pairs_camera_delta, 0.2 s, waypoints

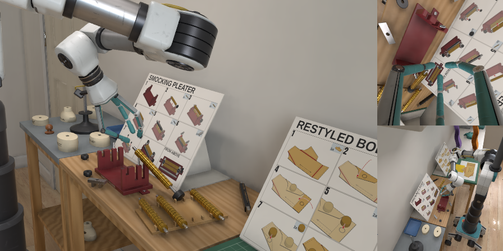R -161 26 1193, 41 71 57, 69 -65 31, 28, tips 0 -21 199, 18 10 199, -18 10 199. Camera 500, 3 -96 -28

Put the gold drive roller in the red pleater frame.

position x=+25 y=-9 z=-35 rotation rx=+5.4 ry=-6.1 rz=+3.8 grip=+11 thumb thumb_x=+0 thumb_y=-5 thumb_z=+0 index index_x=+5 index_y=+3 index_z=+0 middle middle_x=-5 middle_y=+3 middle_z=+0
